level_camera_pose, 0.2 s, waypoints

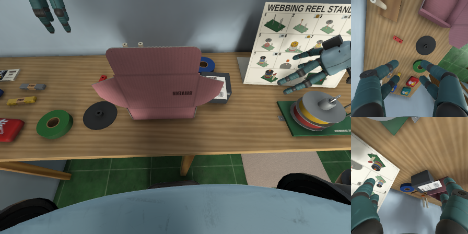R 376 330 351, -41 85 34, -64 -1 -77, 112, tips 19 -74 126, 19 74 126, -19 74 126, -19 -74 126. L -318 204 414, -16 99 -7, 42 0 -91, 43, tips 19 29 131, 19 -29 131, -19 -29 131, -19 29 131. Base. Camera 1305, 0 87 50, 100 0 0
R594583338459585534436499423112t500500500i500500500m500500500r500500500 L421551354484599493542500409043t500500500i500500500m500500500r500500500 B500500500

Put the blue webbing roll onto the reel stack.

R578581346463587532434499425112m500500501r500500501 L421551354485599493542500409042t500501499
